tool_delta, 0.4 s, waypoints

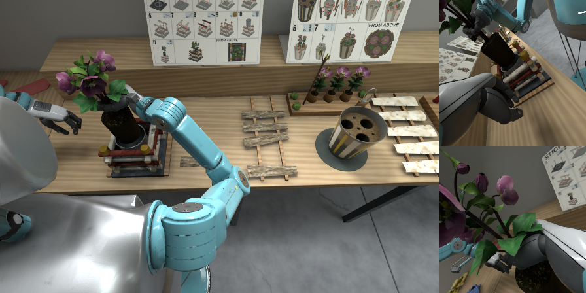R -339 489 429, -96 22 -19, -18 7 98, 0, tips 15 38 124, 17 49 125, 6 45 62. L -511 633 440, 0 100 0, -98 0 -20, 14, tips 16 -32 125, 21 -62 125, 4 -61 125. Base. Camera 787, 0 86 51, 100 1 0

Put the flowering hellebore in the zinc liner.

R426506517500499501500t503512497i501491497m500500501 L500500500t500501500i500500500m500500500 B500500500
